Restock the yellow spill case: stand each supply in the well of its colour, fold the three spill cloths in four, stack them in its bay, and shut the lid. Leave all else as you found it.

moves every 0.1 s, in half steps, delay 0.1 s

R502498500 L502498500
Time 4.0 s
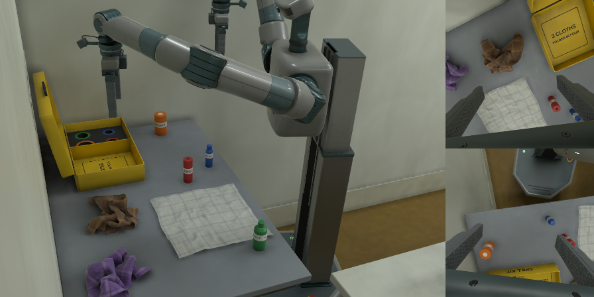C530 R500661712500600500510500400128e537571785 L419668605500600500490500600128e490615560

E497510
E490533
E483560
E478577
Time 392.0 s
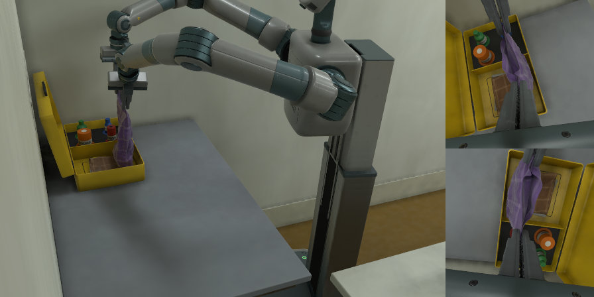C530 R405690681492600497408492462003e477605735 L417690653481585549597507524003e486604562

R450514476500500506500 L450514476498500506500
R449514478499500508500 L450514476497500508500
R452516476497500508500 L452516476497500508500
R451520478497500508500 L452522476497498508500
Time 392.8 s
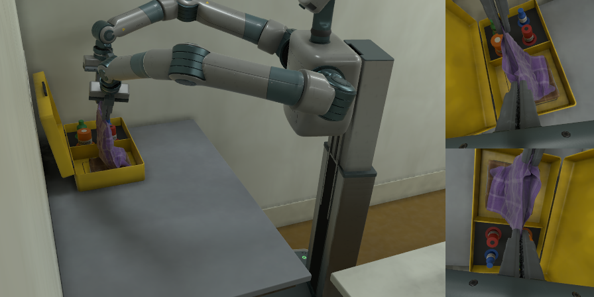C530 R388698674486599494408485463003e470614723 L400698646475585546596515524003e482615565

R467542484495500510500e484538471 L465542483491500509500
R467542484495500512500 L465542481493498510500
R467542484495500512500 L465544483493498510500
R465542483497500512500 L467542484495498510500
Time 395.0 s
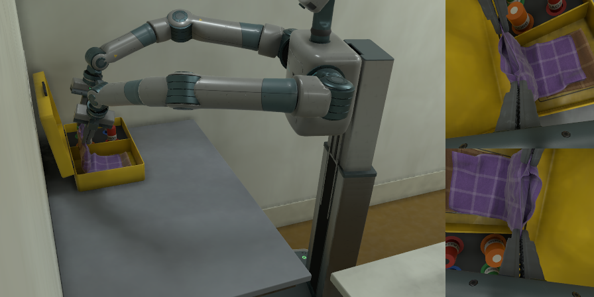C530 R371718667471595489412469464003e464631713 L383719639463585539593530522003e478636570

Le499558492
Le500560494
Le502560496
Le502558500
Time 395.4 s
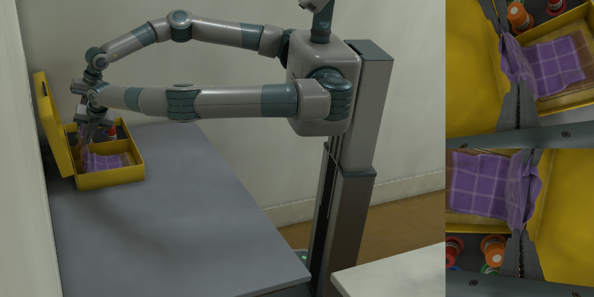C530 R371718667471595488412469464003e464631713 L383718639463585539593530522003e478644567

Le502556506
Le503554508
Le505554510
Le505554514
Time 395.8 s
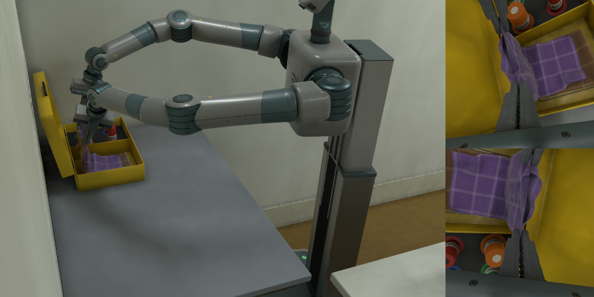C530 R371718667471595489412469464003e464631713 L382718639463585539593530522003e479652565

Le505556520
Le506556525
Le508556527
Le508552529
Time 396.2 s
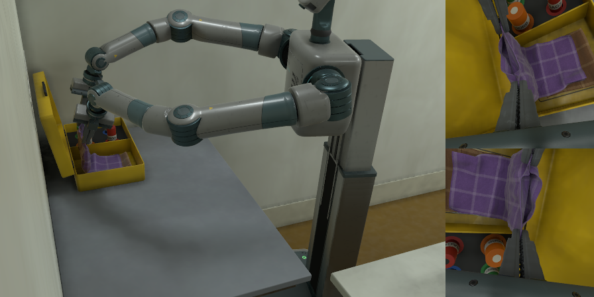C530 R371718667471595489412469464003e464631713 L382718639463584539593530522003e480661566

Le508548533
R500502498 L500504496
R494510494498500504500 L492512493498498504500e504524528
R487524491497500508500 L485524491495498508500e502518526
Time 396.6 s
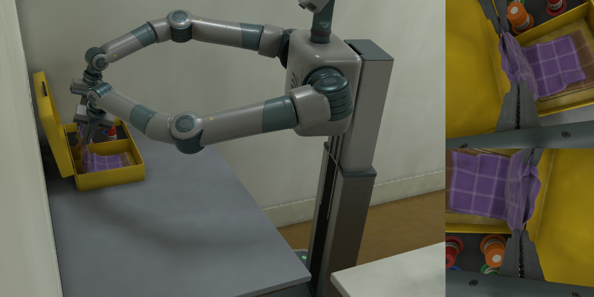C530 R371719667471595488412469464003e464631713 L382719639463584539593530522003e481669570

R481534489495500510500 L479536490495500510500
R487542491495500510500 L486542493495500510500
R500544498495500510500 L500544500495500510500
R518542505 L520542505495498508500
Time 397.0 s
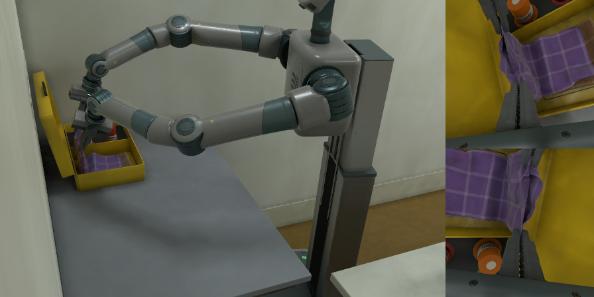C530 R367725666467593486414464465003e464635712 L379725638459584536591535522003e482672572

R533540510 L533540510496498504500e514542497
R541538513 L541538513496498502500e516544497
R543536515500500502500e506516534 L541536513496498500500
R543536515e507520537 L543536513496498502500
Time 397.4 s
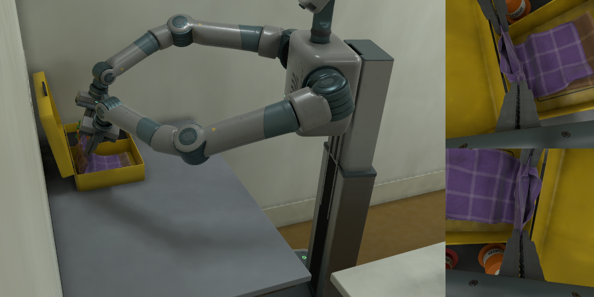C530 R372732668464592485415461465003e465636717 L383732640457584534590538522003e484679570

R545536515500500502500e508514535 L543534515
R545534513498500502500e509516537 L543532517498500502500
R545532515498500504500e509518539 L545532517498500502500
R545532515e509526539 L545532515498500502500
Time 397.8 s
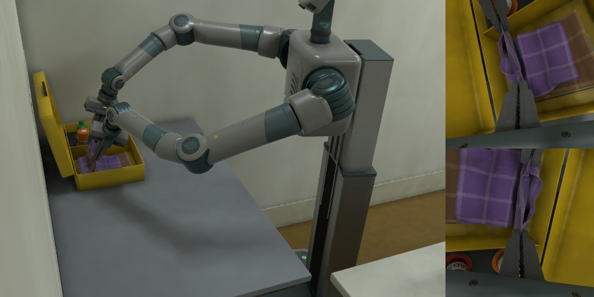C530 R379738670463592485415460465003e466637724 L390738642456584532589539522003e487686568

R545532515e511524537 L545532515498500502500
R545532515500500502500e511524535 L545532515498500502500
R545532515500500502500e513528537 L545534515498500502500e508522501
R545532515500500504500e513530537 L545534515498500504500e516530497
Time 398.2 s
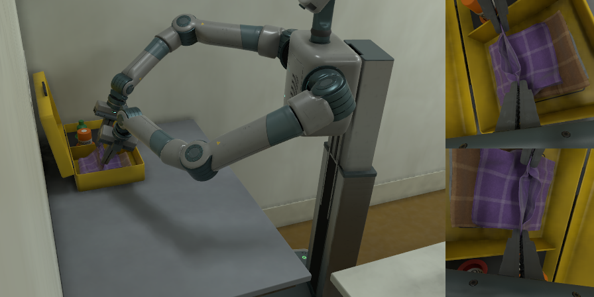C530 R385744673461591484416458466003e468640731 L397744645455584531589540521003e490691566

R545534515498500504500 L543532515498500504500e518532501
R543534515498500504500 L545536515496500504500e520536503
R543534513498500504500 L541534513496498504500
R539530513498500504500 L537532513496498504500
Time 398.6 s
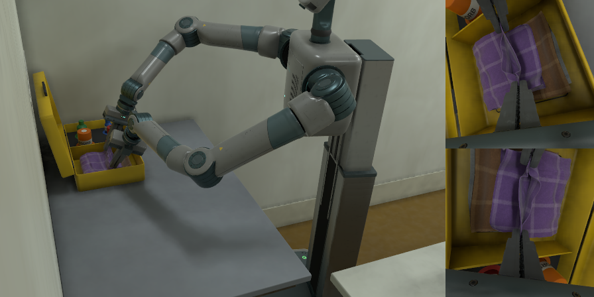C530 R392750676459590484417456466003e471643738 L404750648453583529588543521003e493696565

R533524508 L531524510
R524516508500500504500 L522516506498500502500
L514508503
hold
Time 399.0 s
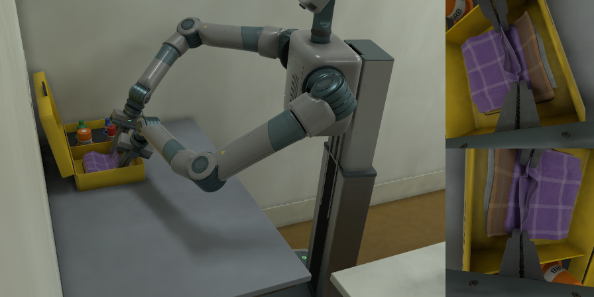C530 R397754678458589483418454467003e473646742 L408754650451583527587544521003e495700566

R502498498500500500500
R502498498
hold
hold
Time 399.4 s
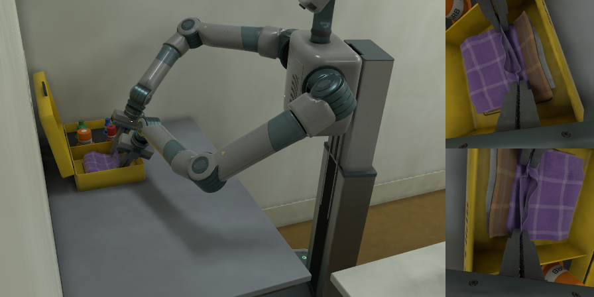C530 R397754678457589483418454467003e473646743 L409754650451583527587544520003e496701566

R504498498500500502500 L504496498500500504500
R506498500498500506500 L504496500498500506500
R506498500497500510500 L506496500495498510500
R508498501495500512500 L506494502493498512500
R506498500495500512500 L508496503493498510500
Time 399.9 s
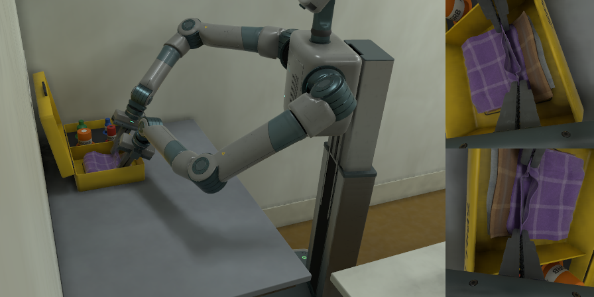C530 R398754678455588482419452467003e474647744 L409754650449582526586547520003e496701566

R506498500 L506496500495500508500
R506498498498500506500
hold
hold
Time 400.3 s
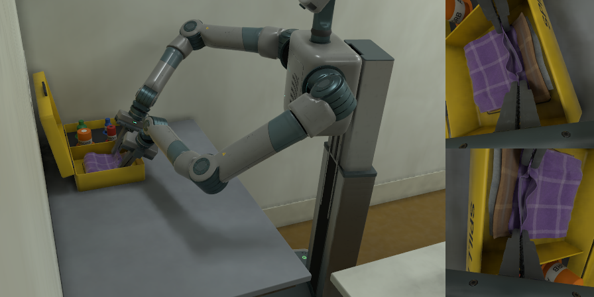C530 R398755678451585480421447468003e476649747 L410754651445580523583552519003e497702566

hold
hold
R502498498500500500513 L502498498500500500513
hold
